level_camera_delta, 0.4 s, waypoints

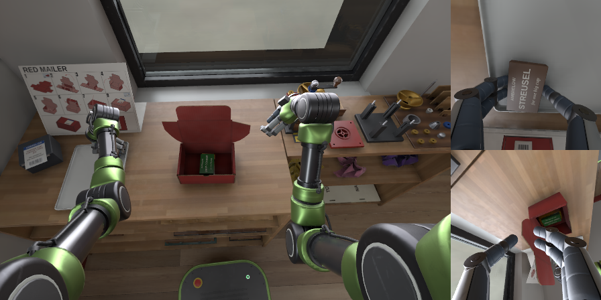R 146 579 473, -45 87 20, -41 0 -91, 26, tips 0 -22 145, 12 21 146, -12 21 147. L -483 798 504, 0 100 0, -100 0 -3, 50, tips 0 33 145, 12 -34 146, -12 -35 146. Base. Camera 819, 0 84 54, 100 0 0

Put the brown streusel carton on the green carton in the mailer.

R500500500500500500501t500499500i500499501m500500501 L501472500500500500485t500491499i500509499m500508499 B500500500
